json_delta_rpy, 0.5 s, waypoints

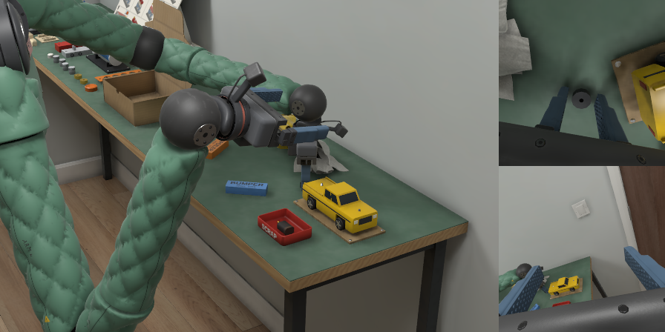R 537 -465 441, 92 33 -20, 29 -93 -21, 110. L 789 85 18, 0 0 -100, -37 -93 0, 36. Base. Camera 71 -1605 935, 29 85 -43, 95 -32 0

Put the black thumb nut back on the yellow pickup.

{"right": {"position": {"x": -0.2, "y": -0.1, "z": 0.0}}, "left": {"position": {"x": 0.1, "y": 0.1, "z": -3.2}, "rotation": {"roll": -0.1, "pitch": -0.1, "yaw": -0.5}, "grip": 0.18}, "base": {"forward": 0.4, "left": -0.3, "turn_left": 0.0}}
